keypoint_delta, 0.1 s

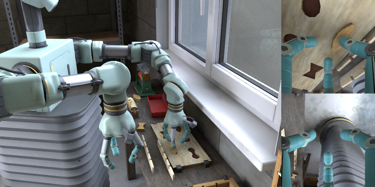R -78 471 634, 0 100 0, -99 0 11, 49, tips 0 -33 147, 28 16 147, -28 16 147. L 116 648 974, -1 100 0, -28 0 -96, 45, tips 0 30 147, 26 -15 146, -26 -15 147. Base. Camera 1472, -2 40 92, 100 4 0

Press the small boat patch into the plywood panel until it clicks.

R499500500t500501500i500500500m500500500 L500513500501500505499499496t500500500i500500500m500500500 B500500500
